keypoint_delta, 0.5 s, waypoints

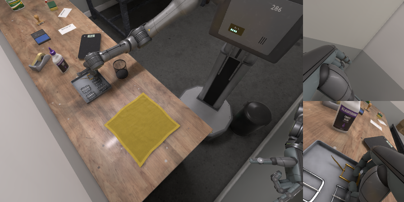R -393 831 648, -3 100 -2, -61 0 79, 7, tips 21 38 128, 21 73 130, 7 52 89, -12 48 79, -25 47 71. L 382 627 25, -93 27 -24, -23 8 97, 83, tips 18 13 147, 18 -124 148, 7 -52 88, -12 -48 79, -26 -46 71. Camera 846, -2 88 48, 100 2 0

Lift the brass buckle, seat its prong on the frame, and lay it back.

R495516494505500508511501501t500500500i499500500m500501500r500500499l500500501 L502500501498500504500499495t500500500i501500500m500500501r501500500l500500500
